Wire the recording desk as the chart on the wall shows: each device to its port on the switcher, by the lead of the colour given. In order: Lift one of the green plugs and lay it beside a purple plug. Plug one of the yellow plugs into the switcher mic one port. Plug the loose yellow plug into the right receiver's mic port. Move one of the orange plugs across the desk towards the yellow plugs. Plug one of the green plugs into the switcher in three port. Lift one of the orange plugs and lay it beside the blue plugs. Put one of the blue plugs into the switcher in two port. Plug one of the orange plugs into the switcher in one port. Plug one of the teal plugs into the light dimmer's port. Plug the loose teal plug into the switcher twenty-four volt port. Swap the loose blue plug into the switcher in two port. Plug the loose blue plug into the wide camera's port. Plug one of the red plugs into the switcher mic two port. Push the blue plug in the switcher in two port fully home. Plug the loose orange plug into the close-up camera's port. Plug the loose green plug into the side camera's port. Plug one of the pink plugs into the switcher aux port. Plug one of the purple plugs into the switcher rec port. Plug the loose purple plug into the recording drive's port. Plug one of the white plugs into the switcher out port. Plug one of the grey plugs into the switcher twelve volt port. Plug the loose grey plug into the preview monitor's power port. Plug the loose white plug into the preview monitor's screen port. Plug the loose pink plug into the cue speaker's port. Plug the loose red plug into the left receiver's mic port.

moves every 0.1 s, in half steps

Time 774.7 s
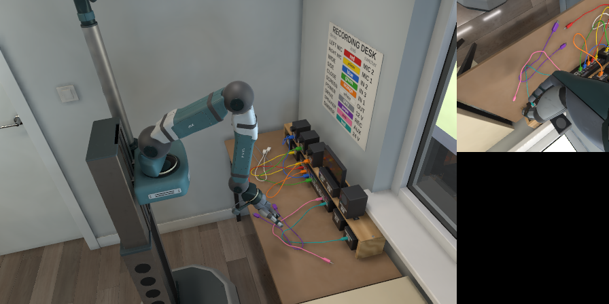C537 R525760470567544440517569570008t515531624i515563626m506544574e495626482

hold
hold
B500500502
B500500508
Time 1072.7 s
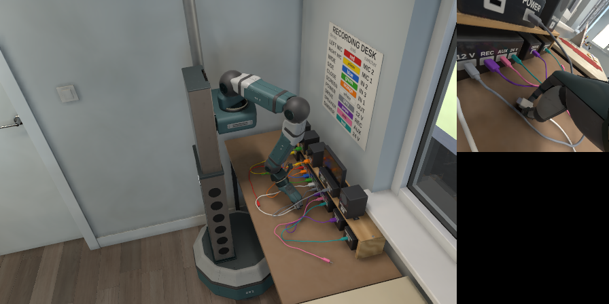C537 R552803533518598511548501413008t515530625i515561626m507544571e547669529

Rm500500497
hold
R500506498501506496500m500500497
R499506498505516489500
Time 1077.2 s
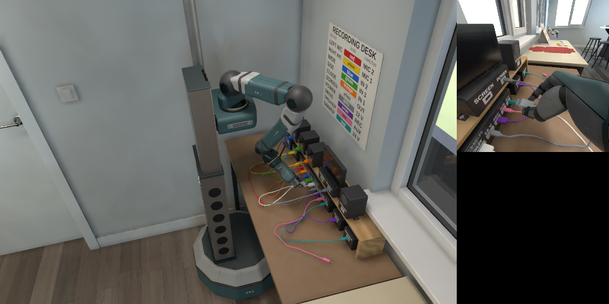C537 R556771538565575507511500401007t515532625i516561625m507545563e550658532

R503494503
hold
hold
R500500500
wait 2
B504500500
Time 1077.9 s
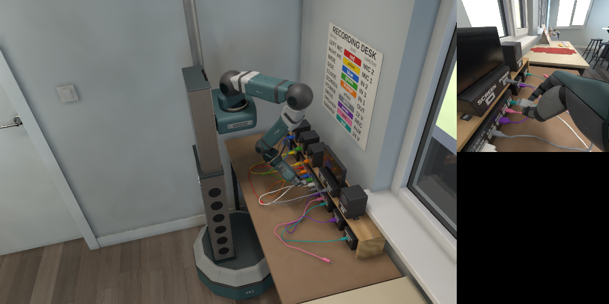C537 R557770539565575507511500401007t515532625i516561625m507545563e550657532

B516500500
Rt502511497i501490497 B530500500
B535500500
B528500500
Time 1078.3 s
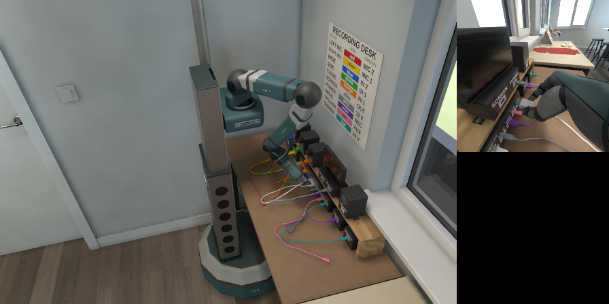C537 R567770541565575507511499401007t515532625i515562625m507545563e560657534

hold
R492496498500500500500
R496498499
hold
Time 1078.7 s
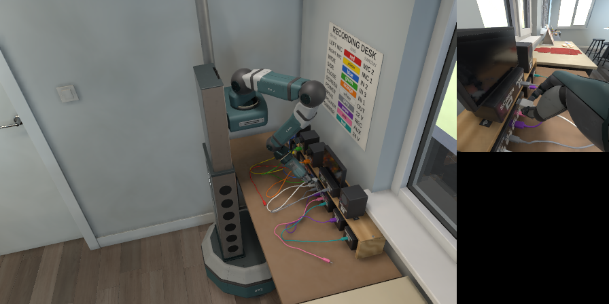C537 R569770541565575507511500401007t516532625i515562625m507545563e563657535

hold
hold
hold
hold
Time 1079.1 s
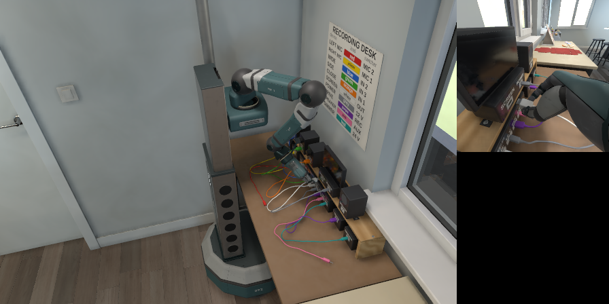C537 R569770541565576507511500401007t516532625i515562625m507545563e563657535

hold
hold
hold
hold
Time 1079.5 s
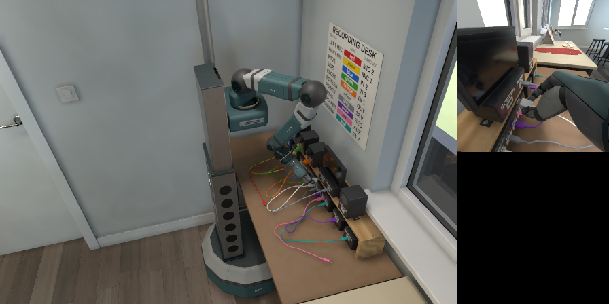C537 R570770541565576507511500401007t516532625i515562625m507545563e563657535

R506500501499494506500
R512502501499490512500
R514504501499488514500
R514504501499488514500
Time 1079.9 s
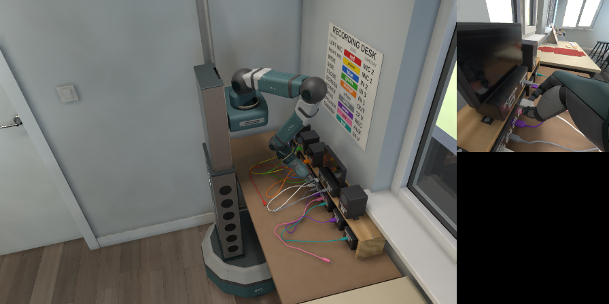C537 R571771542559580510517500401007t516532625i515562625m507545563e564653537

R510502502
hold
hold
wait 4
R504500499500498502500
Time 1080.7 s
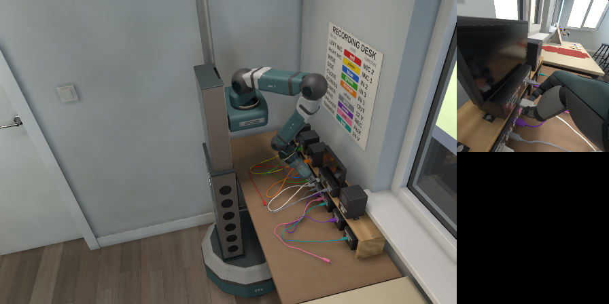C537 R572771542556582512520500402007t516532625i515562625m507545563e564651538

R508500500
R512500501500498500500
R512500501500498500500
R512500501500496500500
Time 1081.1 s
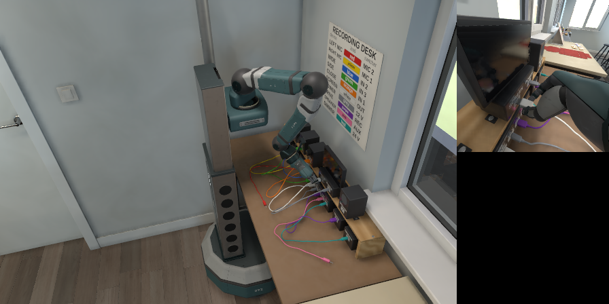C537 R574771542556582513522500402007t515532625i515562625m507545563e565650539

R510500502t502512497i502489497
R508500500t503514496i502487496
R506500499t504516495i503485495
Rt505517495i503483495
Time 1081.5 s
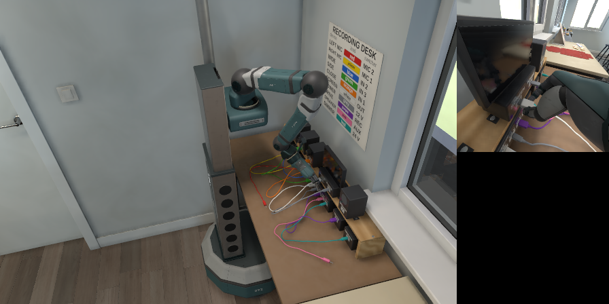C537 R575771542555582513523500403006t514533625i515562626m507545563e565649539

Rt505519494i503481494
Rt505520493i503479492
hold
Ri503480493
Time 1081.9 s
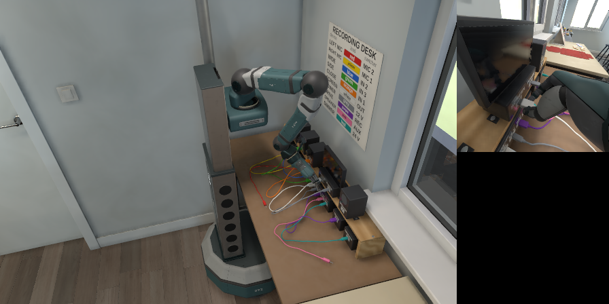C537 R575771542555582514523500403006t514533624i515562626m507545563e565649539

hold
hold
R506500501508508492500t506528489i505472488
R507498504516516485500t507531486i506468485
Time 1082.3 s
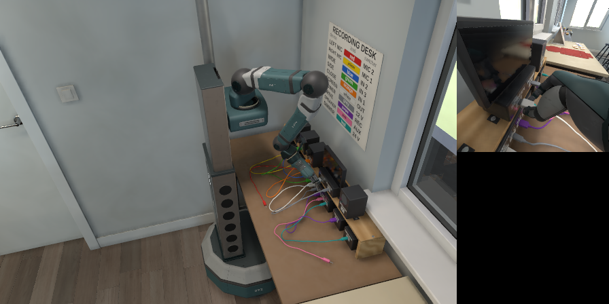C537 R575771542556582514523501403006t514533624i515562626m507545563e565650539

R509498506518520484500t507531486
R513500505520518484500
R517502506521518482500t509530487
R521502507518518484500t507530487
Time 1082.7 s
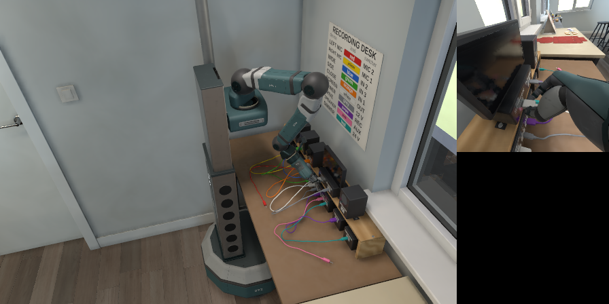C537 R576771543568572516508514401004t510535623i516563626m507545563e566651540

R518502504513510489500
R512502503503502497500
R506502499493492504500
R503502497483484512500
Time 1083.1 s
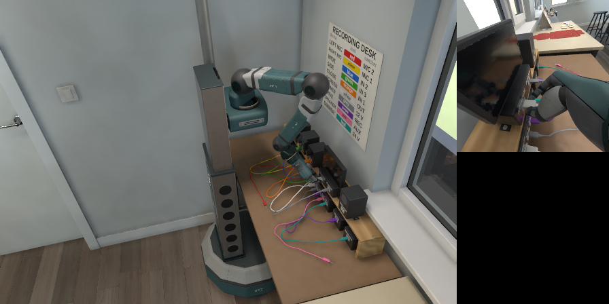C537 R577771544570569516505517402004t509536623i516563626m507545563e567652541

R499500496478478515500
R497500495477478517500
R499500498480480516500
R500500498485482513500t504531486
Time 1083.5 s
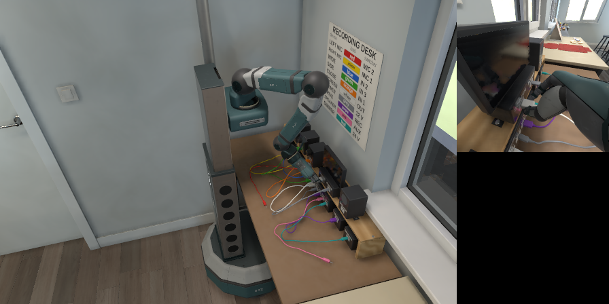C537 R576771543559579514519504402005t513534624i517562626m507545563e566650540

R500500498490488508500
hold
hold
R500500500
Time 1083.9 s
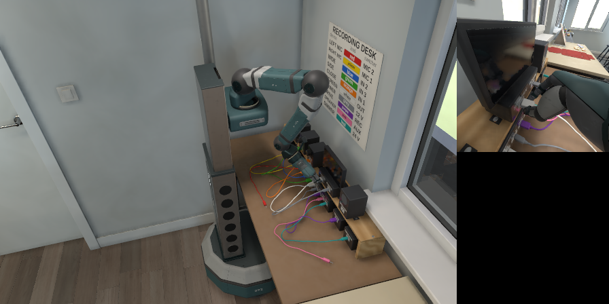C537 R576771543556582514524500403005t513534624i517562626m507545563e566649540

hold
hold
Rt501524491i503475490
Rt500508498i501491498
Rt500499500i499501500
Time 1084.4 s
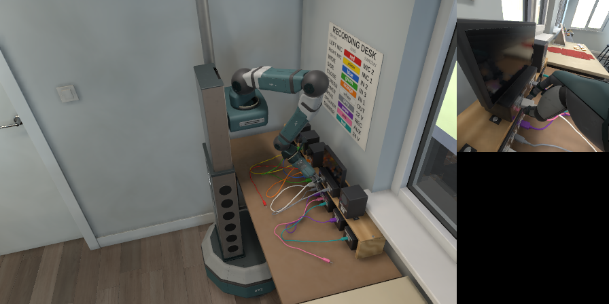C537 R576771543556582514524500403005t514534624i521562627m507545563e565649540

Rt499497500i496503500
Rt499495499i499505499
Rt500493500i498505499m500499505
Rt502495500i498503499m500498507
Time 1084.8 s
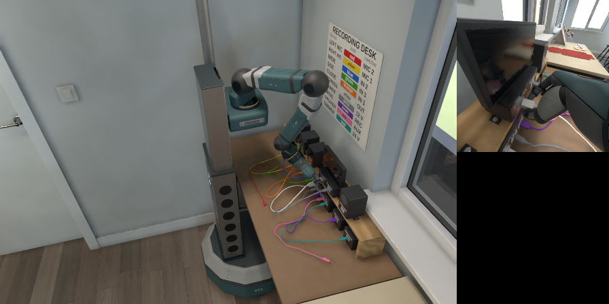C537 R576771543556582514524500403013t513528624i517567626m507545564e566649540

Rt502498500i498500499m499498507
R498498500i499499500m499500506
R492486498500502500500i500499500m500500502
R483472492500504500500i500499500m500500502
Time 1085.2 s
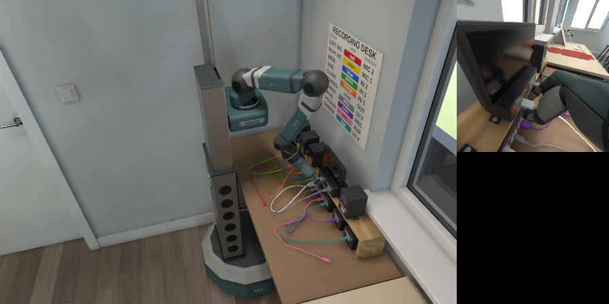C537 R576770543556582513523500403014t515527624i515568625m506543572e565648540

R472466479500510500500m500500502
R464468471500514500500
R474480479500510500500m500500502
R490492491500504500500
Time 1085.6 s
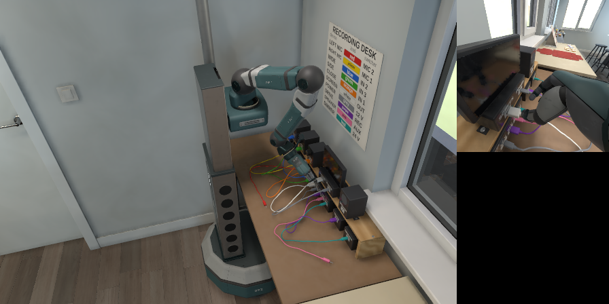C537 R570764538557582509516500401014t515527624i515567625m506543573e560642536

hold
hold
hold
hold
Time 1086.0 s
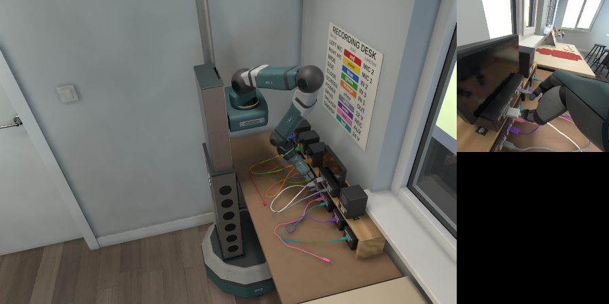C537 R570764538556582509515500401014t515527624i515567625m506543574e559642536

hold
R500514510497498497500t501504500i500496500
R498528518493494494500
R501530515493494496500t500504500i500495500
